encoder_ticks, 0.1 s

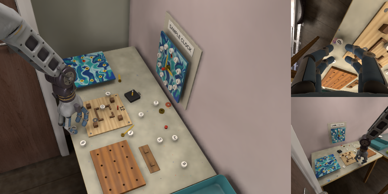R joints -19 24 131 -18 25 5, 694 105 851, 7 -11 -99, 86 50 0, 29, tips 18 -22 147, 18 22 147, -18 22 147, -18 -22 147. Torso joints 371. Base. Camera 630 -572 1723, 32 60 -73, 91 -40 7
1829,2317,3539,1846,2331,2106,29,18,-22,147,18,22,147,-18,22,147,-18,-22,147,371,0,0,2048

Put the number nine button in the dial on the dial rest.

1829,2320,3541,1837,2324,2119,29,18,-23,147,18,23,147,-18,23,147,-18,-23,147,371,0,0,2048
